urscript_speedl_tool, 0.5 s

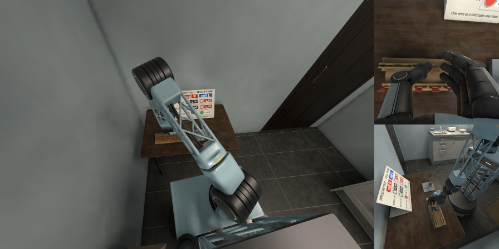R -138 934 667, 0 86 50, 100 -4 8, 18, tips 0 -22 176, 30 20 178, 0 20 178, -30 20 178. Camera 1020, 0 79 62, 100 0 0

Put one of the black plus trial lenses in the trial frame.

speedl(in_tool([0.002, 0.000, -0.003, 0.00, 0.00, 0.00]), a=5)
rq_move(253)
set_thumb([0.000, 0.010, -0.004])
set_index([0.000, -0.003, -0.002])
set_middle([0.000, -0.004, -0.002])
set_ring([0.000, -0.003, -0.002])
